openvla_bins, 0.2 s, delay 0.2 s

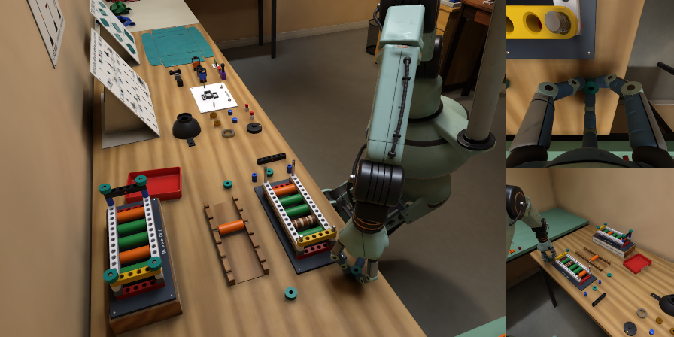R 223 219 777, 3 77 63, 98 10 -17, 19, tips 0 -16 146, 16 8 146, -15 9 146. Base. Camera 683, -3 -77 -64

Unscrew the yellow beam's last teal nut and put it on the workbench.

128 128 128 128 128 128 6 128 128 128 128 128 128 128 128 128 128 128 128
